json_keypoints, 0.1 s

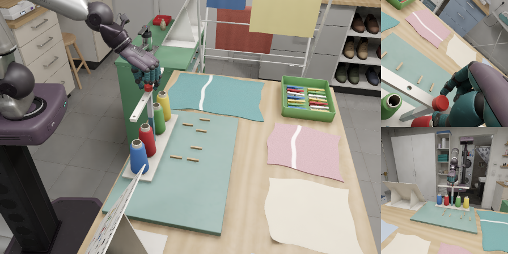R 488 -32 1139, 2 -1 -100, 98 -20 2, 16, tips 14 24 124, 16 67 126, 7 45 69, -10 42 62, -22 41 56. Base. Camera 621 -857 1637, 0 78 -62, 100 1 1
{"arm": {"points": [485.8, -31.2, 1258.7, 470.2, -28.2, 1138.3, 505.8, -35.5, 1139.0], "thumb": [14.3, 24.5, 124.4], "index": [16.1, 67.0, 125.7], "middle": [6.6, 44.6, 69.2], "ring": [-9.9, 42.1, 62.0], "little": [-22.1, 41.2, 56.3]}, "base": [0.0, 0.0, 0.000]}

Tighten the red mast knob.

{"arm": {"points": [485.8, -31.4, 1258.9, 472.1, -28.7, 1138.6, 504.2, -35.3, 1139.2], "thumb": [1.3, 28.5, 124.4], "index": [28.1, 64.0, 125.7], "middle": [6.6, 44.5, 68.4], "ring": [-9.9, 42.1, 62.2], "little": [-21.9, 41.2, 56.3]}, "base": [0.0, -0.1, 0.000]}
